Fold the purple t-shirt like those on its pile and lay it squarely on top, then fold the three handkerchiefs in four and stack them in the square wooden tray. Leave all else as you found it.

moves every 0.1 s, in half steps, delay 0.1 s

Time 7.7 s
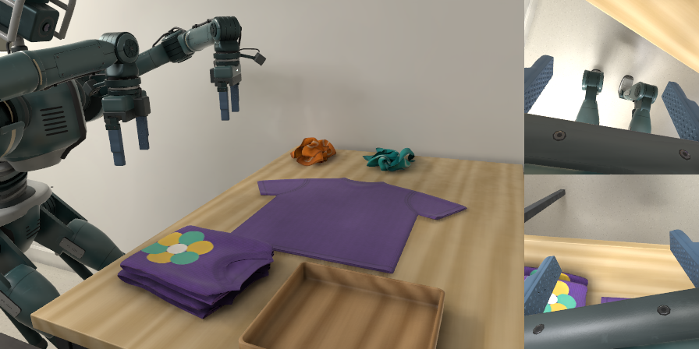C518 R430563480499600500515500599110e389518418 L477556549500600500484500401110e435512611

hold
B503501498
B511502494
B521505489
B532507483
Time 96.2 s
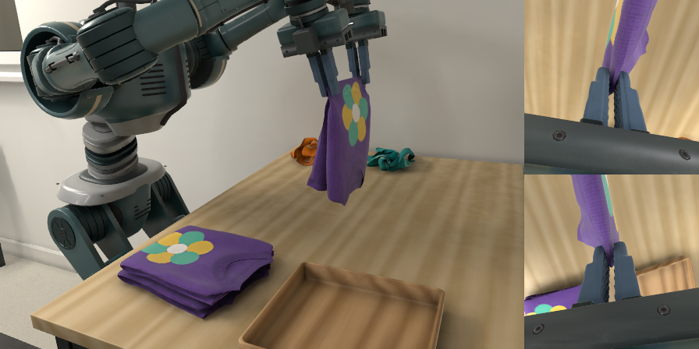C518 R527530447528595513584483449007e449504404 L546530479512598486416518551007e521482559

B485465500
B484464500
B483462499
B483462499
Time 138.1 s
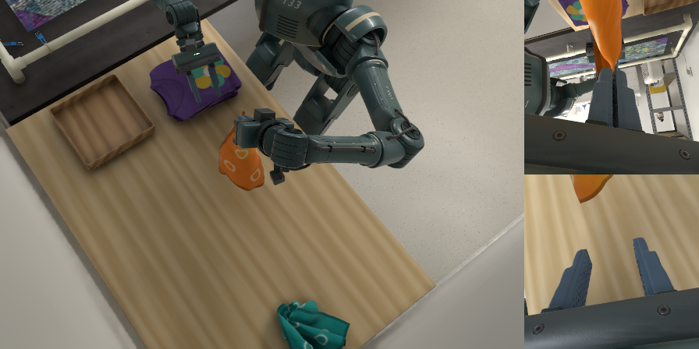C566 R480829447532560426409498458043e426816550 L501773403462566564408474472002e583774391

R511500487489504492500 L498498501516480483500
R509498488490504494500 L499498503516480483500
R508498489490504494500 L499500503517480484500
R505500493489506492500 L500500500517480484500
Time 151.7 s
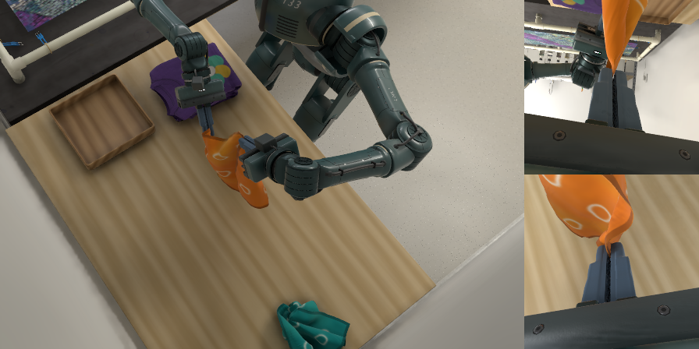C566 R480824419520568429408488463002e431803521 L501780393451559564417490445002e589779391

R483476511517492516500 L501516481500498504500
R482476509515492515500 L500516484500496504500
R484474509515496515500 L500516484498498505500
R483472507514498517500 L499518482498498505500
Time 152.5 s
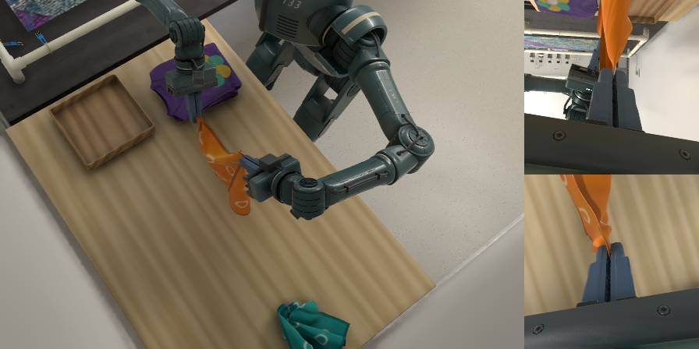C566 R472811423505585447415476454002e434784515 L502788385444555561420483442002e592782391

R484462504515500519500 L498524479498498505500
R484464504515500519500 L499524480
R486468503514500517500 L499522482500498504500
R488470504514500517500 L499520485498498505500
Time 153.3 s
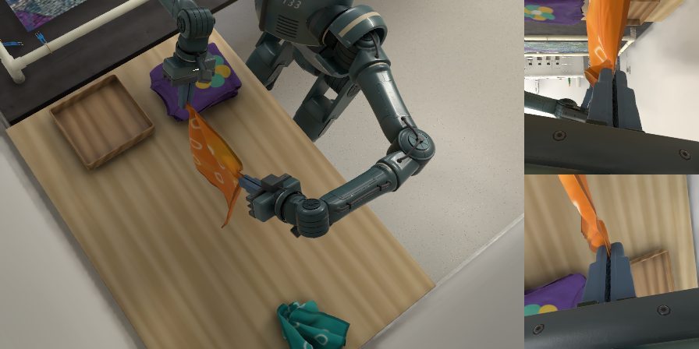C566 R467798425481592467423465447002e445768507 L501797378438552558424476440002e593785391

R497494499508498511500 L499502498499498503500
hold
hold
hold
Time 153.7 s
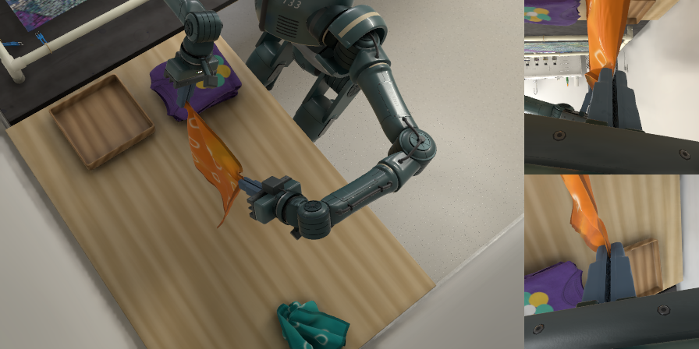C566 R466797425475592471426463445002e447766505 L501797378436551558425474440002e594786392

hold
hold
hold
hold
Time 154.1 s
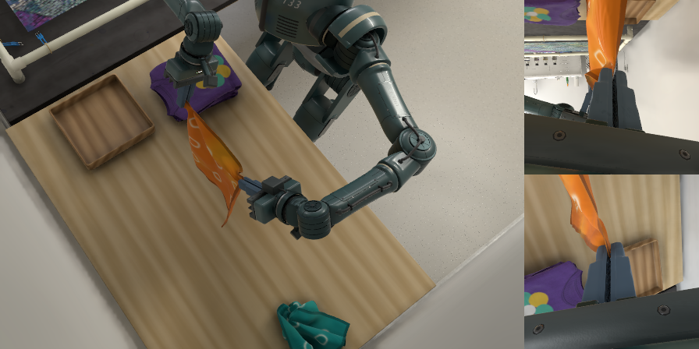C566 R466797425475592471426463445002e447766505 L501797378436551558424474440002e594786392

hold
hold
hold
hold
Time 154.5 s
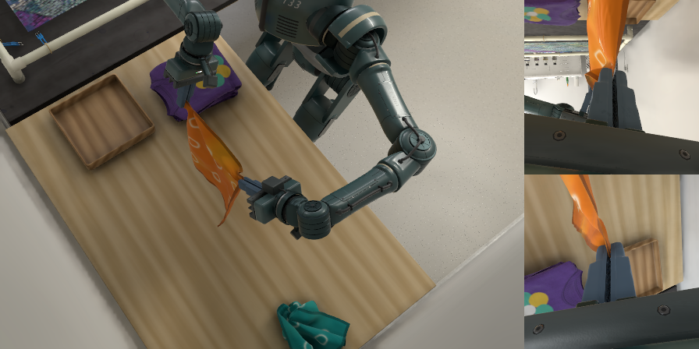C566 R466797425475592471426463445002e447766505 L501797378436551558424474440002e594786391

hold
hold
hold
hold
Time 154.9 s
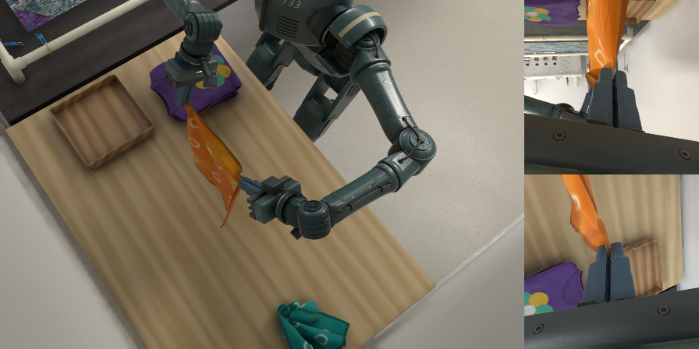C566 R466797425475592471426463445002e447766505 L501797378436551558424474440002e594786391

hold
hold
hold
hold
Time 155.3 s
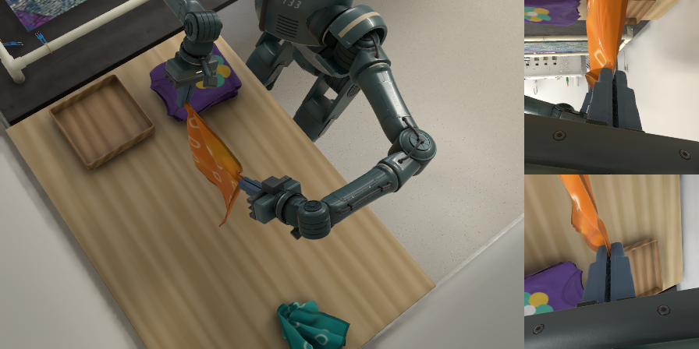C566 R466797425475592471426463445002e447766505 L501797378436551558424474440002e594786391

R514508535503500496500 L517508532497500495500
R531516570505500493500 L534516563492498489500
R535518581507500492500 L540516574488498486500
R531518574510500493500 L535516565489498488500
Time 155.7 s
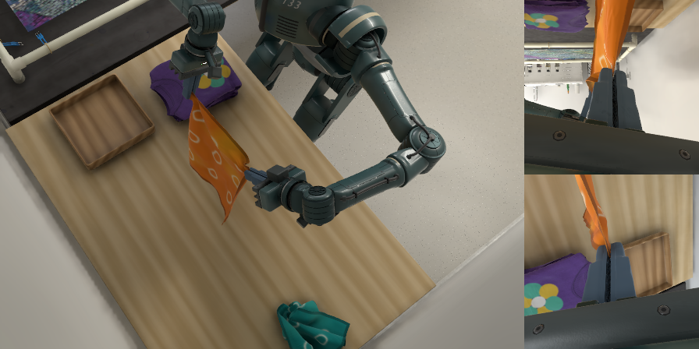C566 R471800436479594473424467444002e442767511 L506800388440558554423476440002e603788395

R526520561511502492500 L529518555491498487500
R524518553510502493500e486492525 L526516548491498487500
R520516546509500491500e491482525 L522514540490500485500
R514514535509500491500e491490521 L517514532490500485500
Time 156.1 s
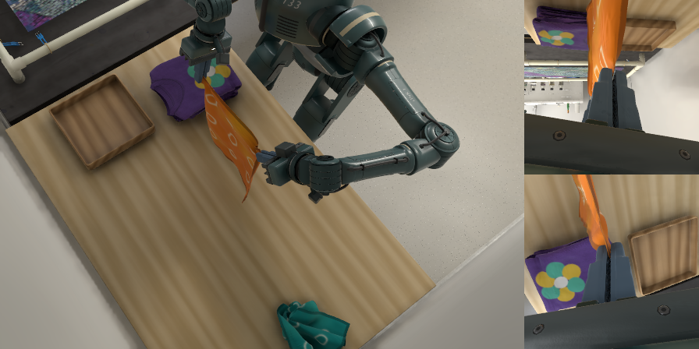C566 R476803448484597480422475442002e438766516 L512803399445568549422479441002e609789398

R511514524509500491500 L511514521491498487500
R506514515510500493500 L507514512491498487500
R504512507 L503512505
R498514501 L500514500498500496500
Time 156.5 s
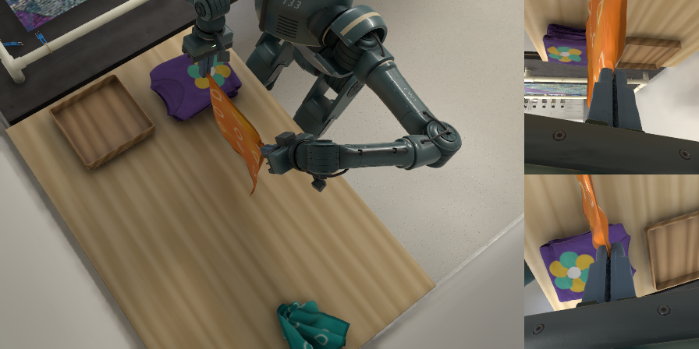C566 R477806452489598486421482441002e437767517 L514806402451575544421482442002e609789399

R488522491 L491522491
R477528483 L477528483
R465532473499500498500 L466534475
R459534470 L459534470
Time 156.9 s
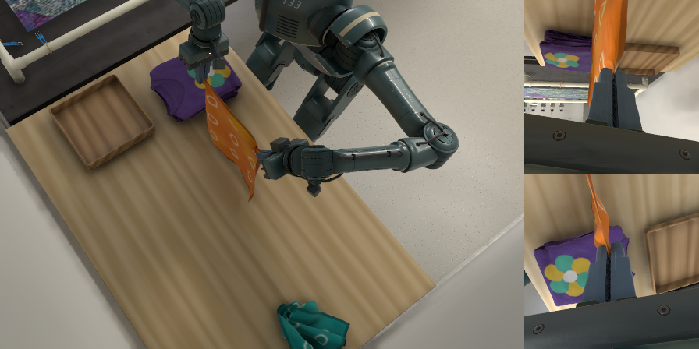C566 R473812448489598486421483441002e436771517 L510812399451575544421483442002e606789397

R460528472 L462528471e467488486
R464522476499500503500 L465522473498498501500e471486488
R467516477 L469516476497498504500
R470514478499500503500 L470516478
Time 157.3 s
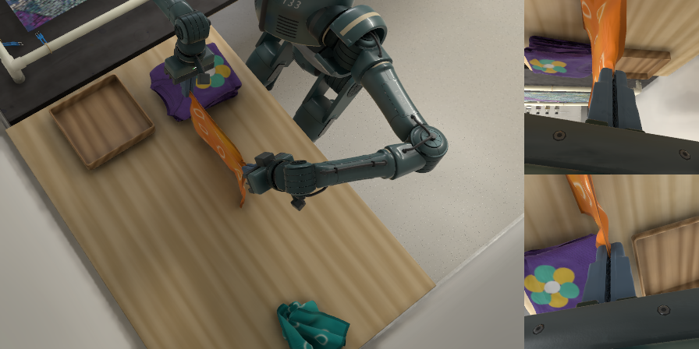C566 R465817443488598485421482442002e436774516 L502817393450575543421482441002e600787394

R470514478496500502500 L469514476498500501500
R470516478 L470514478498500501500
R468514479499500503500 L470514478497500504500
R469514476499500503500 L470518478
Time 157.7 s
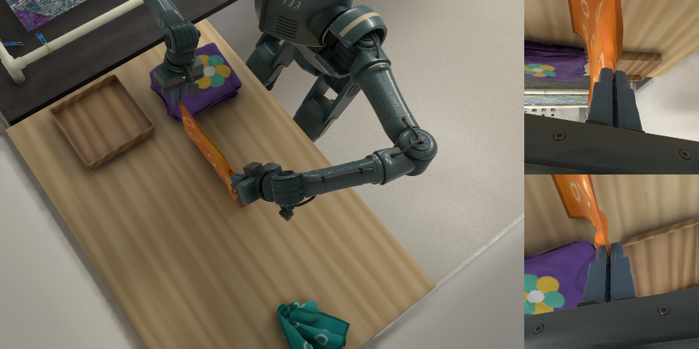C566 R458820438487598484421480442002e436776515 L495820388450575543421480442002e593786391

R469518476497500504500 L469520476497500504500
R467522477497500504500 L467522477
R467524477497500504500 L466522475497500504500
R466524475497500504500 L466524475496498505500
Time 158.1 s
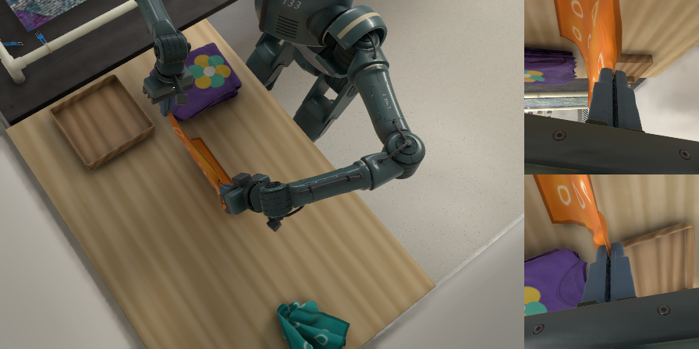C566 R452825433485597483422477442002e436779513 L488825383448574542421478442002e586787389

R466526475496500505500 L468526474496498505500
R467528477496500505500 L469528476
R465526478497500504500 L467528477497500504500
R467526477497500504500 L467528477496500505500
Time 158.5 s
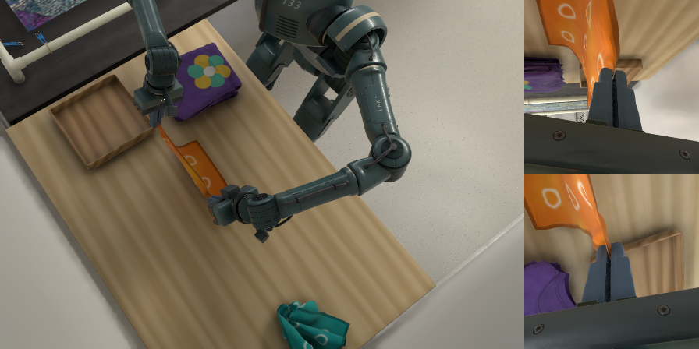C566 R444830427482596481422474443002e437782511 L481831378446574540422474443002e579788388

R470526478497498504500 L469526476496500505500
R470526478496500505500 L472524477
R470524478496500505500 L472526478497500504500e468502499
R471526479497500504500 L471526479496498505500e470504498
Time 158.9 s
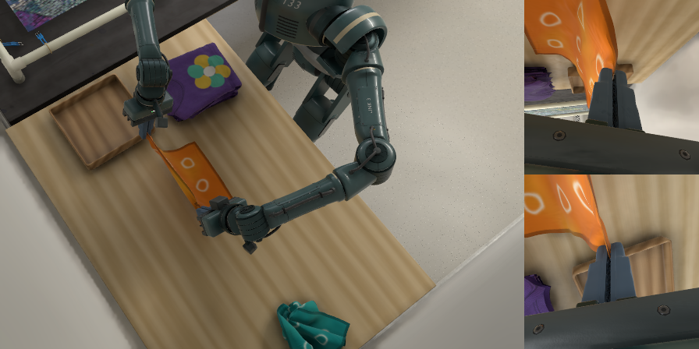C566 R438836422479595478423470443002e438786509 L475836373444573539423471443002e572790387

R472526481497500504500 L472524478496498505500
R472524481496500505500 L472524478497500504500
R473526480496500505500 L472526478497500504500
R476522481 L476524481497500504500
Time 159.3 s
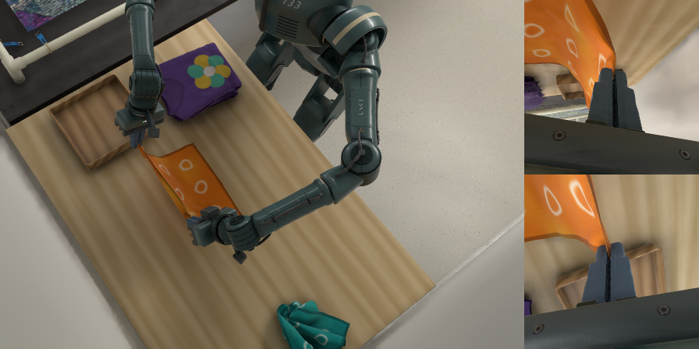C566 R432842418477594476424467444002e440789507 L468842369442572537424468444002e564793387

R484514488499500503500 L487516489
hold
L500500500498498501500
hold
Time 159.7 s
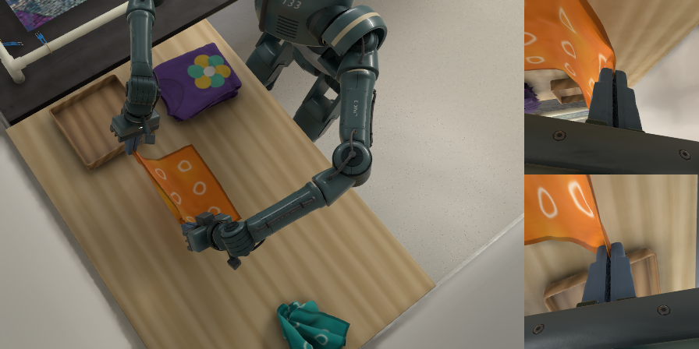C566 R430844417476594476424466444002e441790505 L467844367441572536425466444002e562794388

hold
hold
hold
L500498500
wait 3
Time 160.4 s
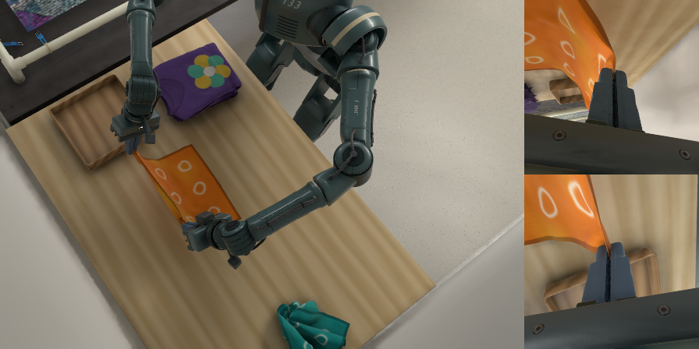C566 R430844417476594476424466444002e441790505 L467843367440572536425466444002e563794388

R509504504499502503500 L507504501499502498500
R519510506500504504500 L515508503499504498500
R523512508501504506500 L521510505497504499500
R523512508501506506500 L520512507497504499500
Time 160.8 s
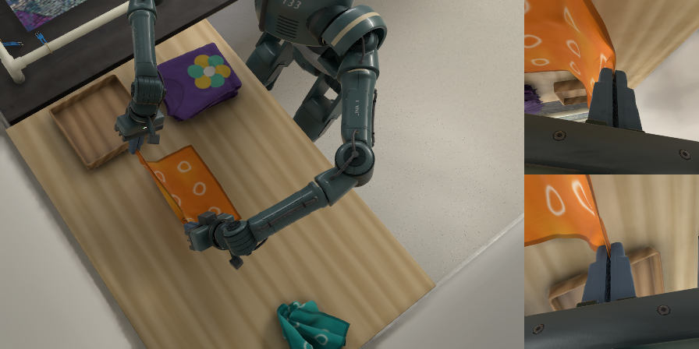C566 R433845418473593476424464446002e441790506 L469845368442573536423466446002e565794387

R524512510499506507500 L520514507
R525512509500506504500 L520514507499504498500
R524514510500506504500 L521514509
R525516512501506506500 L521514509497504499500
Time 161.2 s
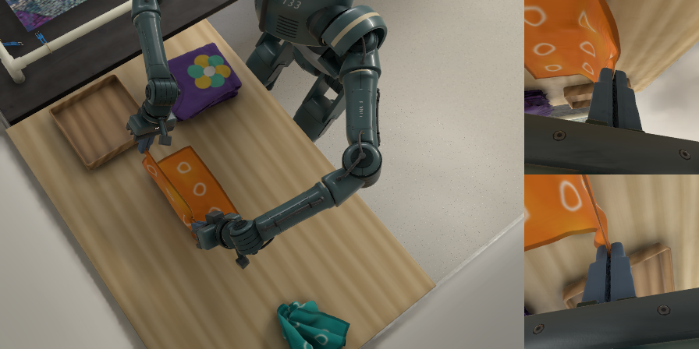C566 R438848420468592477423461450002e441790506 L474848370443574537422466448002e569795387

R527516513499504507500 L524514510497502499500
R527516513499502507500 L524514510497500499500
R525518514499502507500 L525516512498500501500
R528518514500502509500 L525518512496500502500
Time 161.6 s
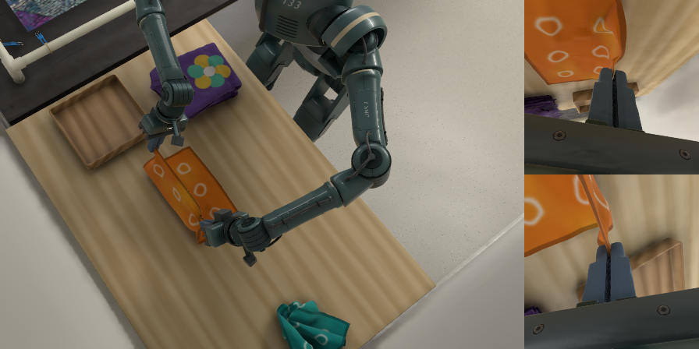C566 R444851423462590478424456452002e441791505 L479851372444574536421465449002e574795387

R528518514500502509500 L525520514
R529518516500502509500 L526520515496498500500e534496504
R526520515499502507500 L525520514e532496505
R526522515499502507500 L525520514496500502500e530498504
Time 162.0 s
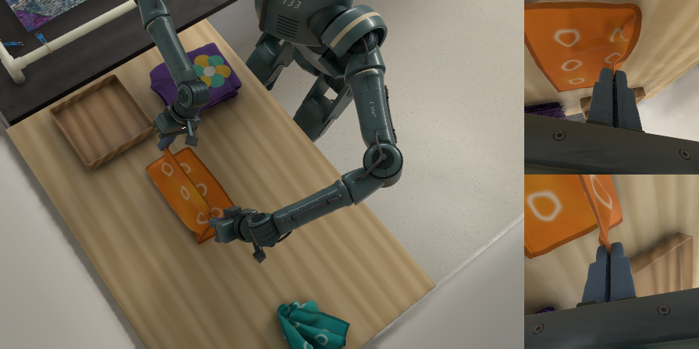C566 R449855426457588478426452453002e441791505 L483855375443575534422464450002e580796388

R526524515499502507500 L524522514496500502500
R526524515500502509500 L524522514
R526526515499502507500 L525526514496498500500
R525528516498502508500 L524528514
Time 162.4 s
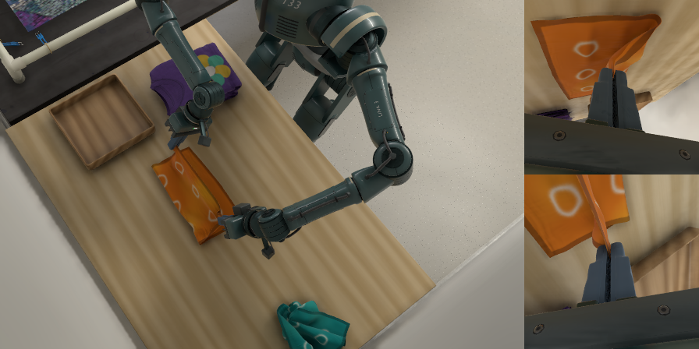C566 R455861429451584478429447454002e443794502 L489860378442575531422461450002e587796389

R522528515498502508500 L523526513496498502500
R522526511499502507500 L520524512496500502500
R519524510499502507500 L519524510496500500500
R517524511499502507500 L516524509496498500500
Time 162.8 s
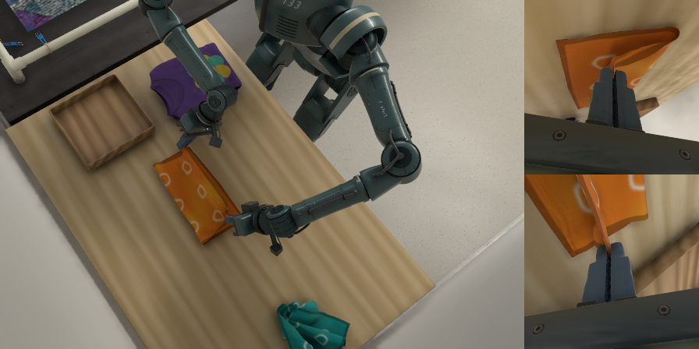C566 R460866432446581478431442456002e446797500 L494866381442576529423459451002e591797391

R515524510 L514522509
R515522508500502504500 L514520509497498499500
R513522507500502504500 L513520507
R510520506498502505500 L510518506496500500500
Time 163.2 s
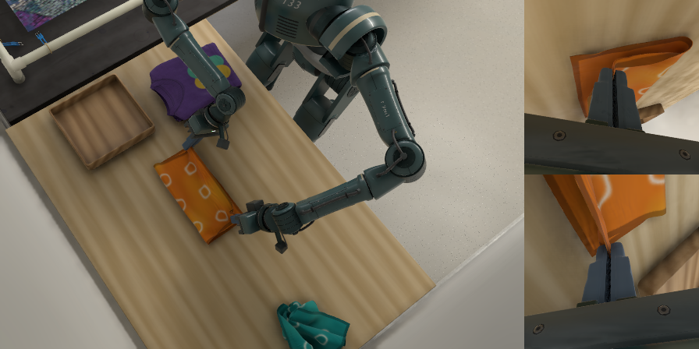C566 R463871434443579479433440457002e448800498 L497870382441577526424459450002e594798392

R504512503 L506512503
R501504502
hold
R500500500
hold
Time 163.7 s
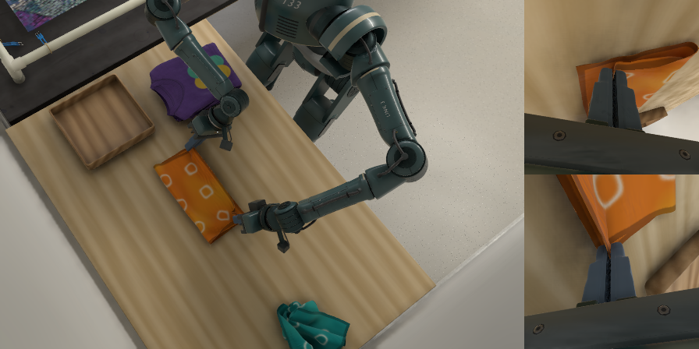C566 R464873434441578478434438458002e449801498 L497872383441577525424458451002e594798392

R500500500500500500510 L500500500500500500510
R500500500501500502507 L500498500500500500507
hold
R500500500500500500500 L500500500500500500497
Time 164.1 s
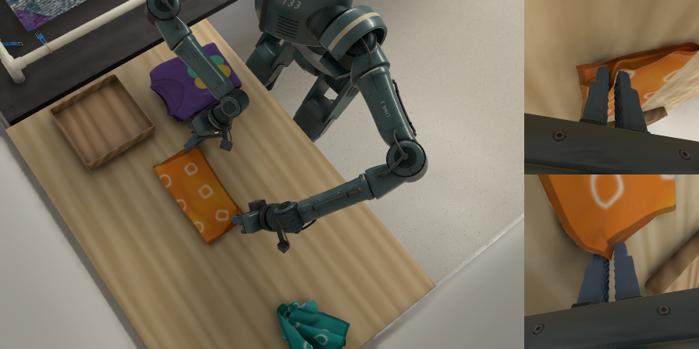C566 R464873434441578479434438457007e449801498 L497872383441577525424458451008e595798392

L500500500
L500500500500500500508
hold
hold
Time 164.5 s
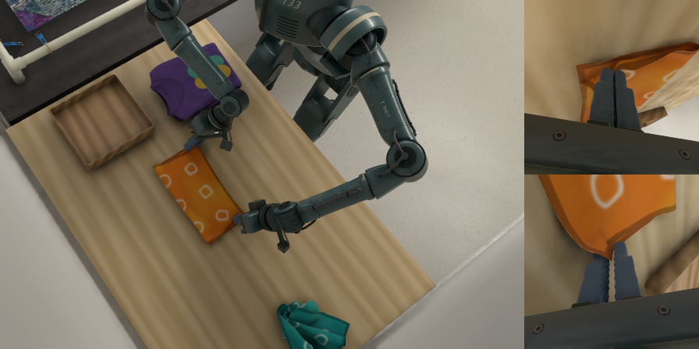C566 R464873434441578479434438457007e449801498 L497872383441577525424458451007e594798392

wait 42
R500500500500500500506 L500500500500500500507
R502498499
R503496501500500500507 L503500501500500500504
R504496503502500499500 L508498502
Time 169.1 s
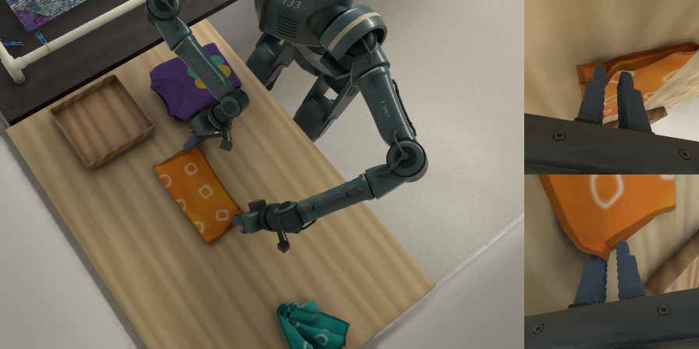C566 R464872434441578479434438457014e449801498 L498872383441577525424458451015e595798392

R505496504503500496500 L513498502
R507496508503500494500 L517498507
R510494510503500494500 L523500508
R513492511503500494503 L527500508
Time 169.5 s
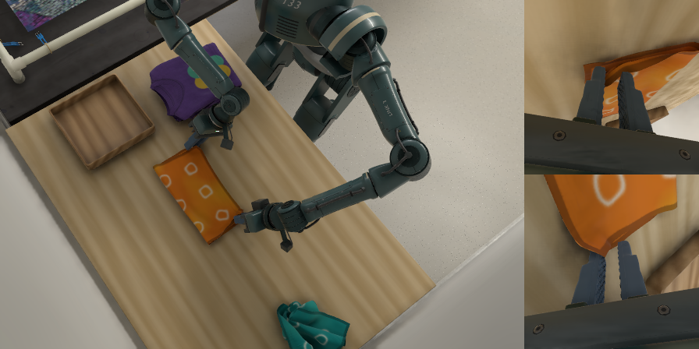C566 R465872436444580480432441456014e448800498 L501871384441577525424458451015e598797393

R515492510503500494500 L529500507500500500503
R513492511503500494500 L525498505
R512490509504500495504 L520498503500500500505
R511486508505500493500 L513494500500498496500
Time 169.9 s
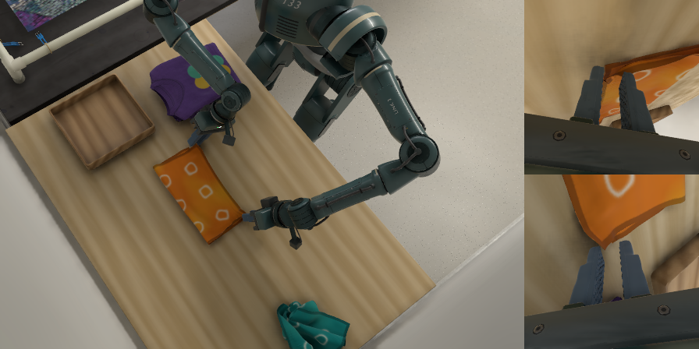C566 R468870438447583482429446455021e447799499 L506871385441577525424458451021e603797395

R511482503505500488500 L508488498498496488503
R510474501507498487500 L504478495496496484500
R511468499507498487505 L503470496495496482503
R512462498505500488500 L504460495495494482500
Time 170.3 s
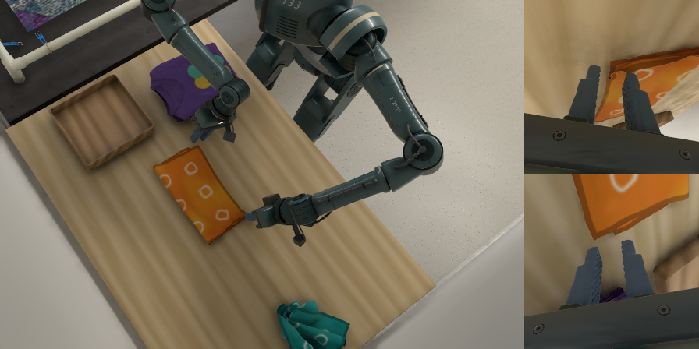C566 R470865439454588486426453452026e446797500 L508868385447582522422463450027e603795395

R512458496504500486504 L503452496495494482503
R512452493506498486500 L503444496495494482500
R511450492507498487500 L503444496496496484500
R508464493504500491500 L503460496496498488500
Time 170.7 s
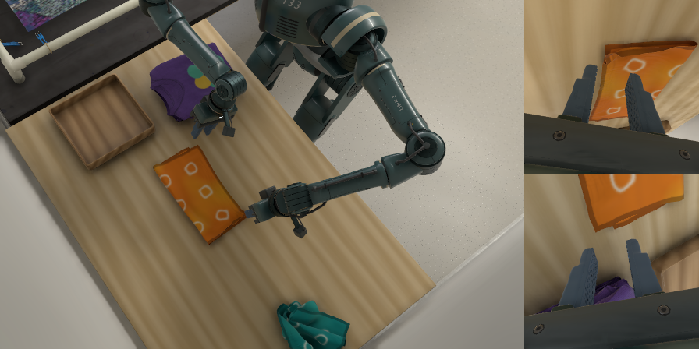C566 R473855438463592489422463450030e445792501 L509857384458589517419472448030e603793395

R505486497 L502482499
R502498499500500500500
R500500500
hold
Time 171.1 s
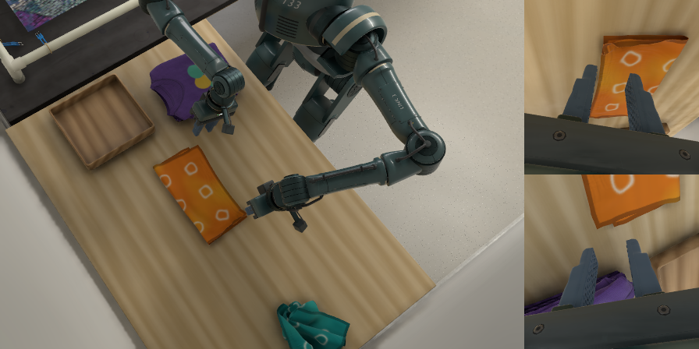C566 R474852437466594490421466449030e445792500 L509853384461591515419474448030e602793395

hold
L500502500
hold
L498502501
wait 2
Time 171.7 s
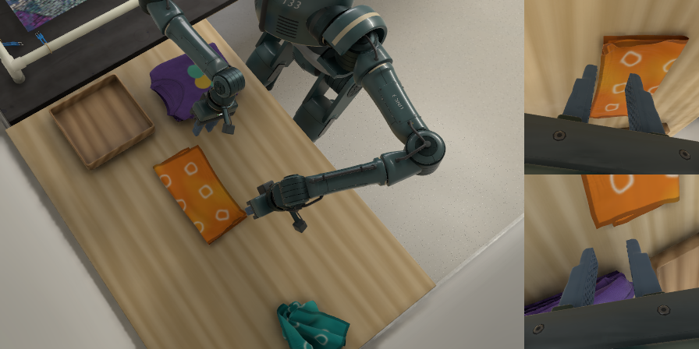C566 R474852437466593490421466449030e445792501 L509853384461591516419474448030e602793395

R472512478500498496494
R445522457497496490489
R432528450496494488500
R439528454496492488484
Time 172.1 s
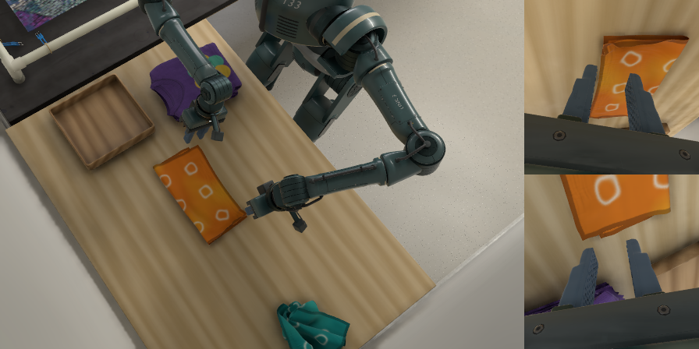C566 R465856430471595488420470448030e444794502 L509854384461591516419474448030e602793395

R445526457496492488500
R451526463496494488481
R456526469495494491500
R463528474495494491496
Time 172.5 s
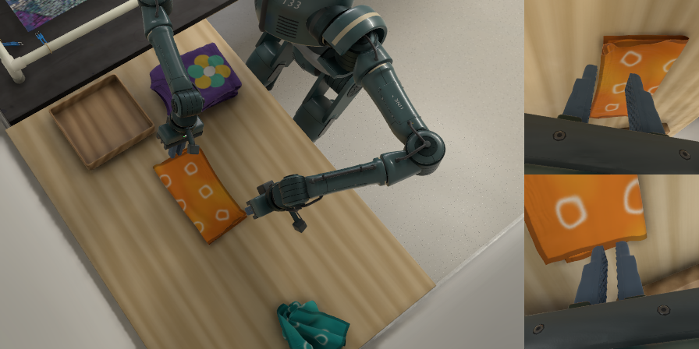C566 R455861423479597486421475445010e444798502 L509853384461591516419474448030e602793395

R472526478496494488500
R480526484496494488500
R485528490498496492500
R490530494
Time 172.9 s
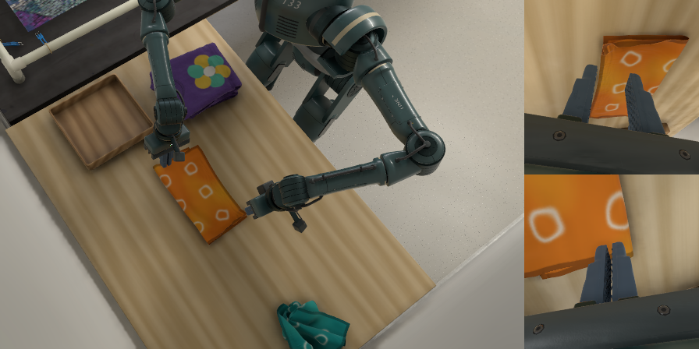C566 R449868418488598482421480442004e445804502 L509853384461591516419474448030e602793395

R494530497502500499500
R495530498502500499500
R495524498501500497500
R496516497501500497500
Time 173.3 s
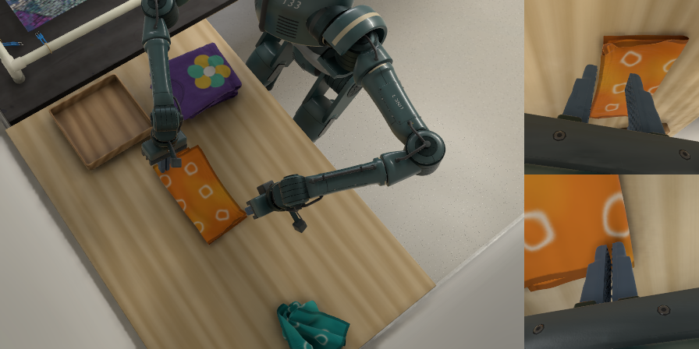C566 R448874418490598483421482441004e447807501 L509853384461591516419474448030e602793395

R500508500
R500504500
hold
R497500499
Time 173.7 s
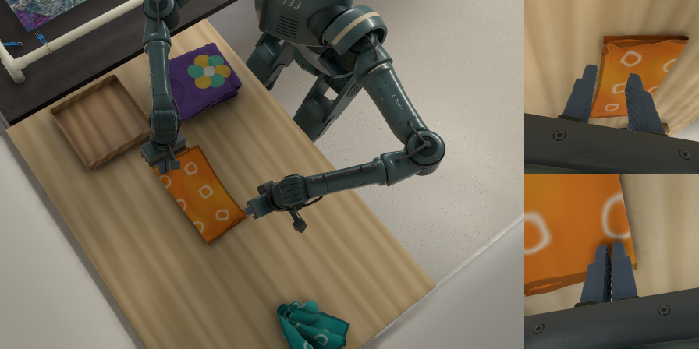C566 R447875418490598484421482441004e447807501 L509853384461591516419474448030e602793395

R495498498
R492498498
R491500496
R488500495
